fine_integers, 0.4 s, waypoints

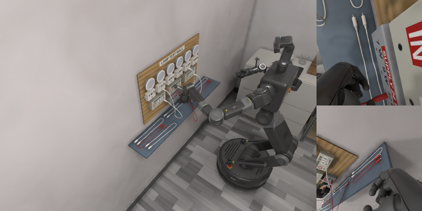R 315 -202 1008, 7 100 -6, 94 -8 -33, 9, tips 17 30 106, 18 64 107, 6 44 74, -10 41 66, -22 39 60. L 583 316 986, 50 -70 -51, 3 -58 82, 9, tips 17 -30 107, 18 -65 108, 6 -43 74, -10 -41 65, -22 -40 58. Base. Camera -178 1452 2149, 49 -54 -68, -77 -64 -5
31542,-20230,100764,-14383,-9500,-9897,903,1734,2995,10578,1798,6445,10750,647,4350,7436,-999,4055,6601,-2171,3906,5996,58271,31589,98614,21347,3325,5518,896,1739,-2980,10653,1776,-6459,10803,587,-4292,7377,-1012,-4132,6483,-2174,-3981,5850,0,0,0

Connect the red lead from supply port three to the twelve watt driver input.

31621,-20280,100732,-14383,-9502,-9903,907,1726,3001,10578,1739,6478,10732,570,4328,7422,-1001,4055,6528,-2151,3906,5998,57651,31618,98623,21345,3312,5514,730,1731,-3230,10652,1775,-6185,10794,576,-4321,7351,-1012,-4032,6583,-2074,-3881,5950,17,-4,1
